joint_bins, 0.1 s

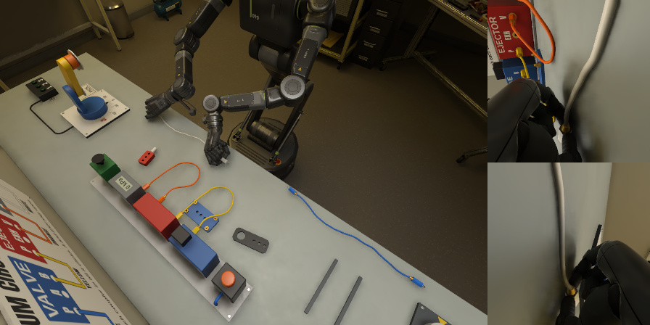R joints 53 15 -67 69 -6 -91 30, 594 -219 2, 0 -77 -64, 100 1 -1, 2, tips 17 36 106, 18 61 107, 6 43 66, -10 40 59, -21 40 53. L joints 58 17 -76 70 2 -92 37, 589 224 2, -2 77 -64, -100 -1 1, 1, tips 17 -36 105, 18 -61 107, 6 -43 67, -10 -40 60, -21 -40 54. Torso joints 329. Base. Camera 962 641 796, -43 -37 -82, -64 77 -1

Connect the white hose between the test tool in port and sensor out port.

128 128 128 128 128 128 127 0 128 128 128 128 128 128 128 129 126 128 128 128 128 128 127 128 128 128 129 128 127 128 0 128 128 128 128 128 128 128 128 128 128 128 128 128 128 128 128 128 128 128
